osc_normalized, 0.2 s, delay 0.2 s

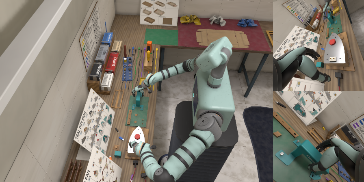R 428 -344 82, 0 -1 -100, 100 0 0, 52, tips 13 7 105, 20 72 106, 6 71 105. L 385 174 156, 0 0 -100, -66 75 0, 64, tips 13 -1 105, 20 -77 105, 5 -78 105. Base. Camera 275 881 1487, 9 -67 -74, -99 -12 -1

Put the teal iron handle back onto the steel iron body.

[0.000, 0.000, 0.000, 0.000, 0.000, 0.000, 0.06, 0.001, 0.014, 0.000, 0.000, -0.024, 0.000, 0.000, -0.028, 0.000, 0.000, 0.000, 0.000, 0.000, 0.000, 0.000, -0.58, 0.000, 0.000, 0.000, 0.000, 0.000, 0.000, 0.000, 0.000, 0.000, 0.000, 0.000, 0.000]
